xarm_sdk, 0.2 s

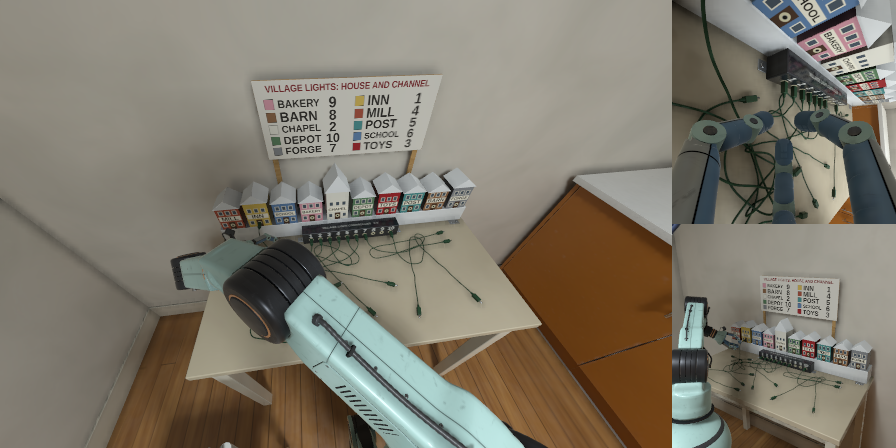R 537 334 923, 58 -63 -52, -40 -77 49, 23, tips 0 -20 146, 17 10 146, -17 10 146. Base. Camera 54 199 1503, 69 -10 -71, -14 -99 0
arm.set_servo_cartesian([537.0, 333.8, 922.7, 136.4, -44.5, 6.5])
arm.set_gripper_position(139)
arm.move_thumb(0.0, -20.0, 146.3)
arm.move_index(17.2, 9.9, 146.3)
arm.move_middle(-16.7, 9.5, 146.1)
base.move(0.0, 0.0, 0.0)

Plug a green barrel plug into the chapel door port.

arm.set_servo_cartesian([541.9, 345.1, 906.0, 141.1, -42.6, -0.7])
arm.set_gripper_position(142)
arm.move_thumb(0.0, -19.3, 146.4)
arm.move_index(17.6, 9.9, 146.1)
arm.move_middle(-17.0, 9.6, 146.2)
